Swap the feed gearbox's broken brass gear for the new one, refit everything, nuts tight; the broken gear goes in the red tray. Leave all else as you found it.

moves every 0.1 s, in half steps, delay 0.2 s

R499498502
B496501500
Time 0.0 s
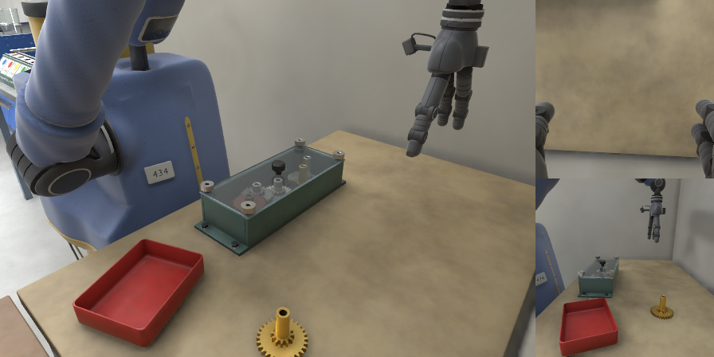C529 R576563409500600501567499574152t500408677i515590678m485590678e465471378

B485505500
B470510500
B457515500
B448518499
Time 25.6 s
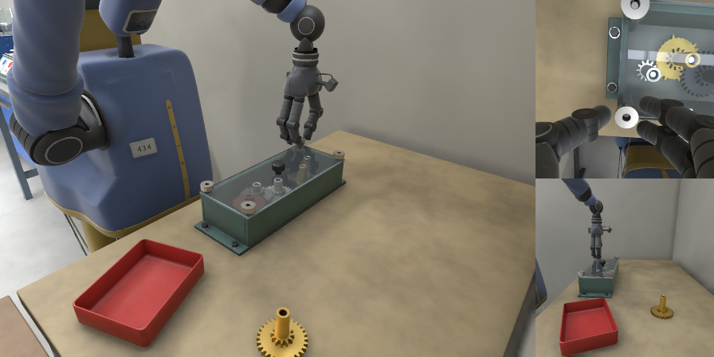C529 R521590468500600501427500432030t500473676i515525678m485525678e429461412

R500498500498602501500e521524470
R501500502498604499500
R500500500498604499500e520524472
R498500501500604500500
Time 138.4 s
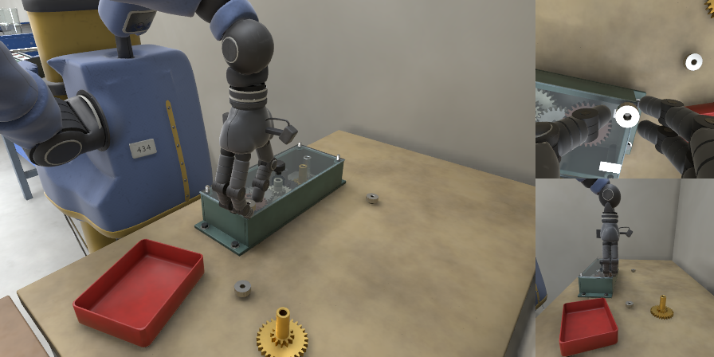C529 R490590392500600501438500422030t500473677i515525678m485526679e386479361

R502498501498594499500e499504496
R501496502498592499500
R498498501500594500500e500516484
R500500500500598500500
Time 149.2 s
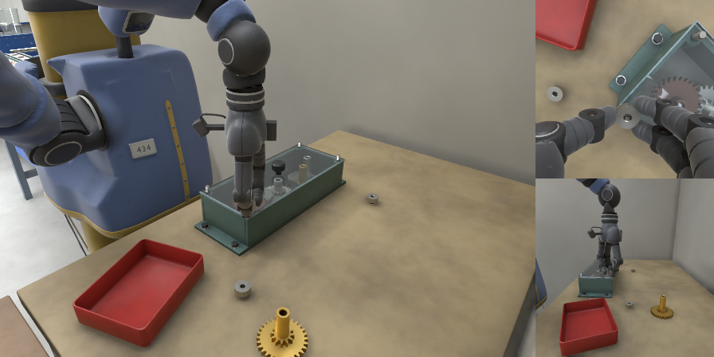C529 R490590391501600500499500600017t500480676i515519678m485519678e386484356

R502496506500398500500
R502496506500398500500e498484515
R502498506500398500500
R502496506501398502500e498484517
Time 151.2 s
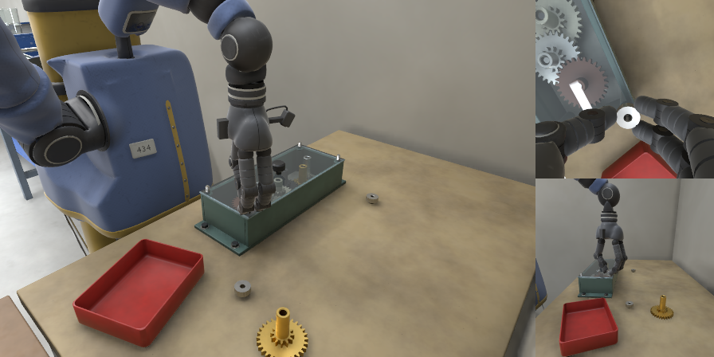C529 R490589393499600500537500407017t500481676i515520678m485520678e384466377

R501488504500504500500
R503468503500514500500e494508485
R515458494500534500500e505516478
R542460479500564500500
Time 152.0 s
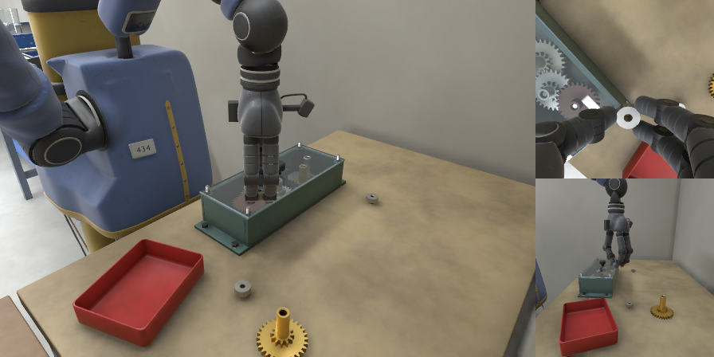C529 R497581389500600501497501400017t500480676i515520678m485520678e388469373

R577502463498596499500e573530487
R578510465498596499500e575534485
R568528468498594499500e568536484
R554550476498596499500e557546473
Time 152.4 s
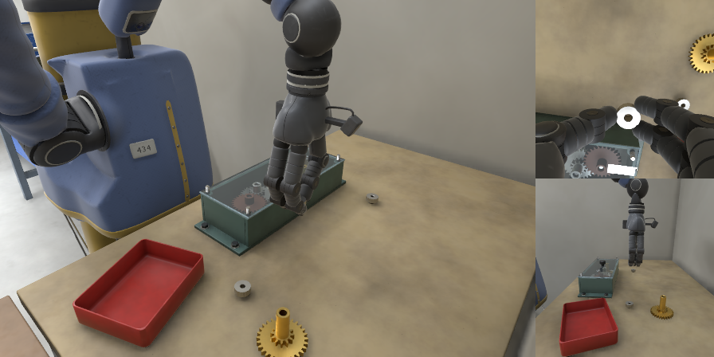C529 R514581380499600501433500426017t500481676i515520678m485520677e404475371

R531568486498594499500
R513578495498592499500
R502580499498588499500
R499576504498584499500e518560452
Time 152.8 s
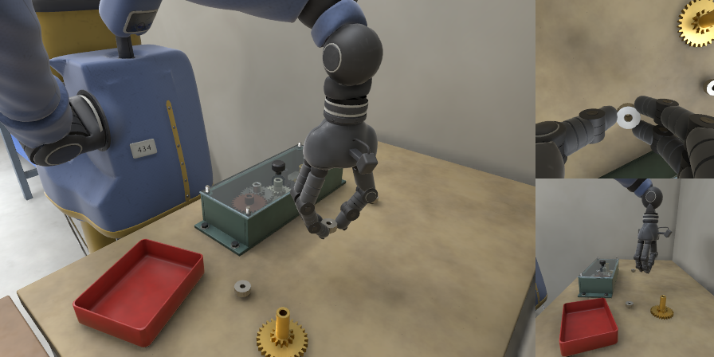C529 R526591374500600501401500486017t500481676i515520678m485520677e416484365

R499564504498570499500
R499544504498544501500
R499526504500520500500
R499508504500506500500t500509497i500492498m500493498
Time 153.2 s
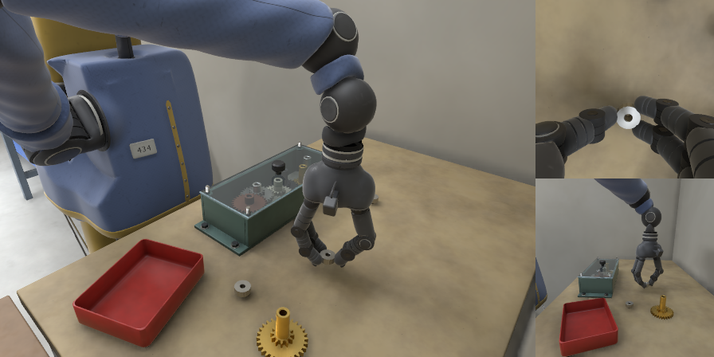C529 R526607374500600500410500543017t500481676i515520678m485520677e420496355

R499500502t500507498i500494499m500495499
R501500502500500500500
Rt500508497i500494498
Rt500505499i500496499m500497499
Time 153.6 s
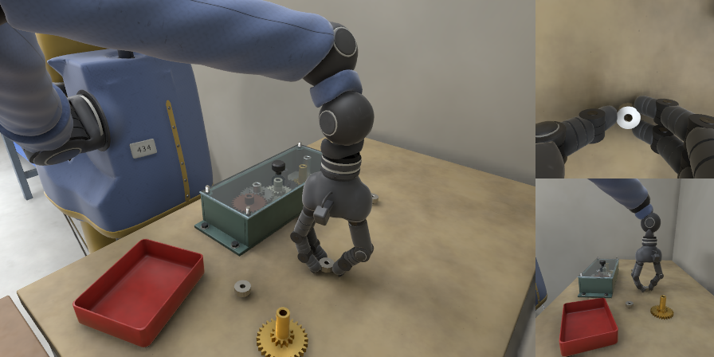C529 R526611374500600500414500552017t500481676i515520678m485520678e421499354

R499498502t500501500i500499500m500499500
Rt500499500i500501500m500501500
Rt500498500i500503500m500503500
Rt500496500i500504500m500504500
R499496502t500493500i500507500m500507500
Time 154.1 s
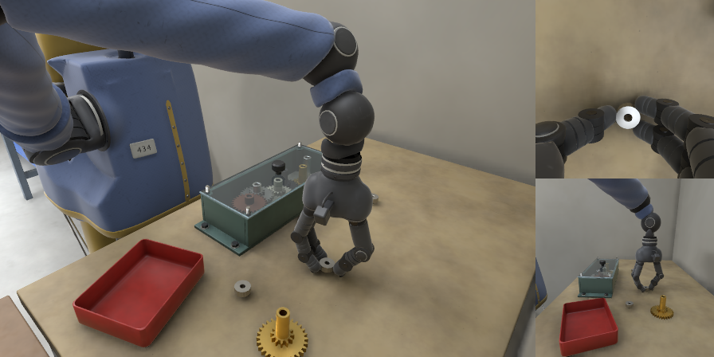C529 R526611374500600500414500552020t500479677i515521678m485521678e421499354

R499488502t500491500i500506500m500507500
R501474502m500503500
R501450504500510500500t500497500i500501500m500501500
R501420504500534500500e489462528
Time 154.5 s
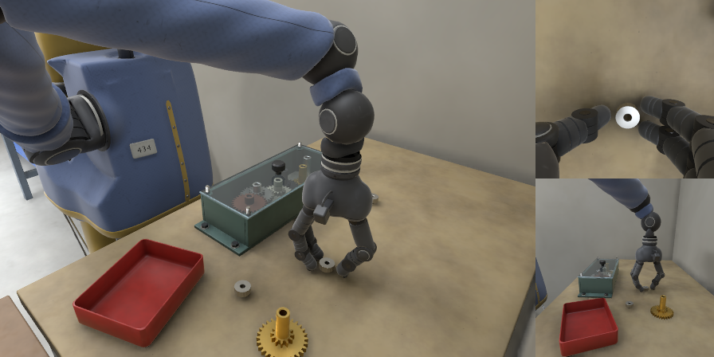C529 R526610374500600500414500552034t500471677i515528678m485528678e420499354

R498400507498556501500t500501500e483440546
R493390520498570501500e479426561
R485402545498576501500e477438554
R474434575500576500500e478468526
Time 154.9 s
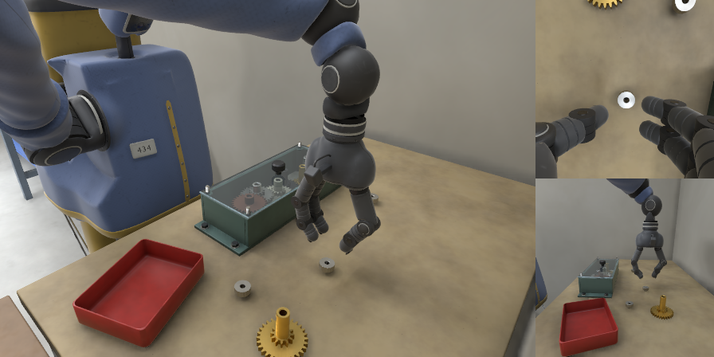C529 R526593375500600500432500573036t500470677i515528678m485528678e417490359

R465468596500574500500
R461488603500572500500
R459494606500570500500
R460498608501570502500e504506493
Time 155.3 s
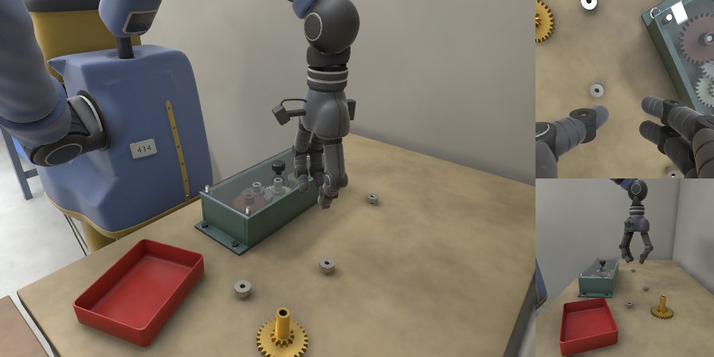C529 R521581388501600500474500596035t500471677i515528678m485528678e412482366

R462500607501570502500e510504497
R462500607500570500500e514508496
R461502605502570499500e515510496
R466504592502560499500e510500506
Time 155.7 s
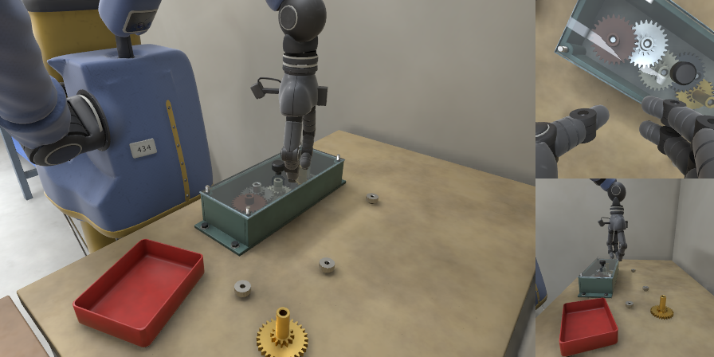C529 R511581412501600499531501595035t500471677i515528678m485528678e412482365

R475506571502546501500e503486518
R484506543502528501500e498486515
hold
hold
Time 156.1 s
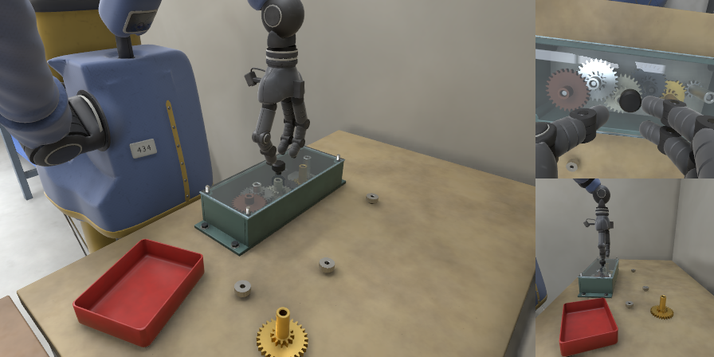C529 R505582429500600499565501576035t500471677i515528678m485528678e414481368

R501498502
R499498504500500500500
hold
R501502504t500501500i500499500
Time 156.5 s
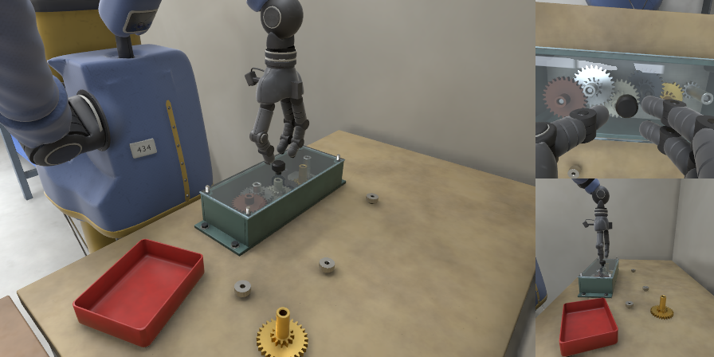C529 R505582430500600500567500574035t500471677i515528678m485528678e413480369

R502514501t500505499i500496499m500497499e496492507
R502524501t500501500i500499500m500499500e493486514
R501526504m500499500e497496505
R499524504t500504500i500495500m500496500e504508493
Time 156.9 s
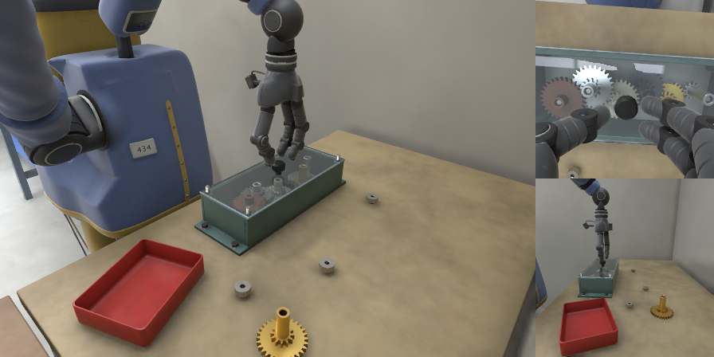C529 R505584430500600500567500574033t500472676i515527678m485528678e413479370

R500518500m500496500
R501510502i500495500m500496500
R499506504t500499500i500495500m500496500
Ri500501500m500496500
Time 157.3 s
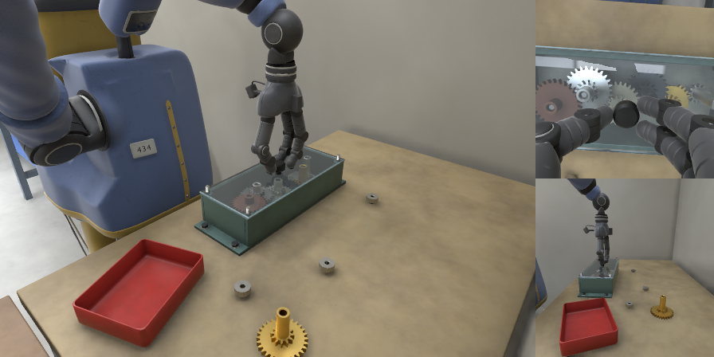C529 R505589429500600500567500574025t500476676i515522678m485524678e414479371

R501500502i500501500m500496500
R501500502m500496500
Rm500499500
Rt500505499i500495499m500497499
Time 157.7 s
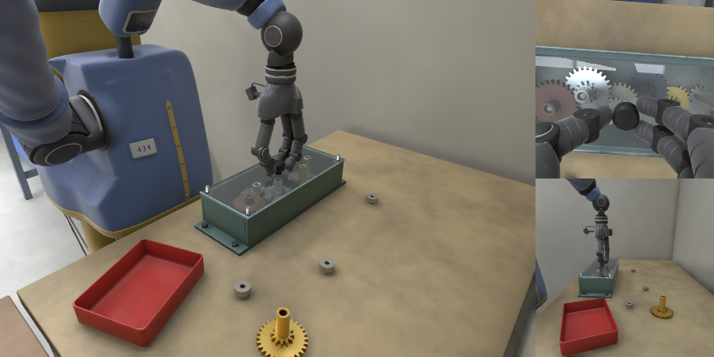C529 R505590430500600500567500574024t500475676i515522678m485520678e414479370

Rt500510496i500491497m500493497
Rt500511496
R501496502t500513495i500490496m500490496
R501488502t500514495i500489496m500489496
R499478504
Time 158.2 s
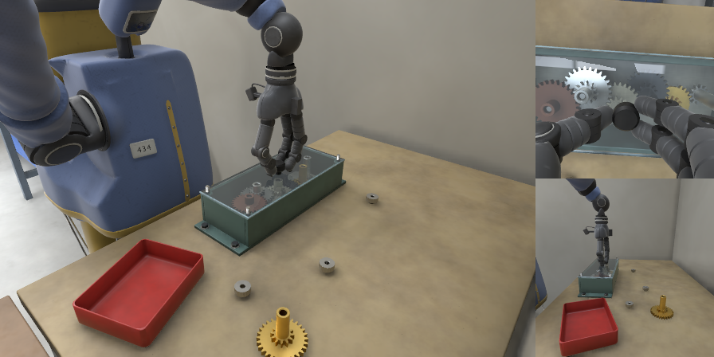C529 R505590430500600500567500574020t500477676i515520678m485518677e415480370

R499466504t500514495i500488496
R501456502
R501450502t500516494i500487496m500488496e481482513
R501454504t500518493i500485495m500486495e483482515
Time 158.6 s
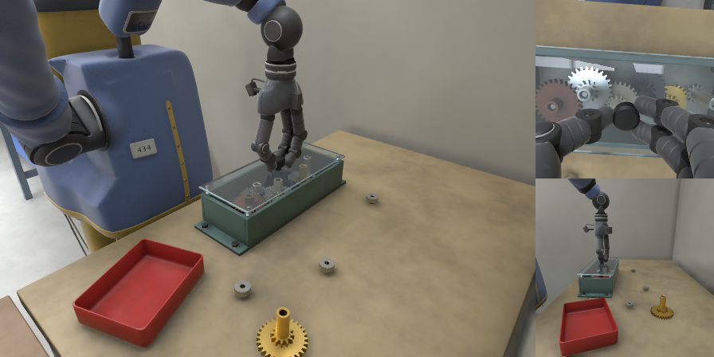C529 R505587430500600500567500574019t500477676i515520678m485518677e413478371

R501472504t500520492i500483494m500484494e490490509
Ri500483493e498498501
R501498502
hold
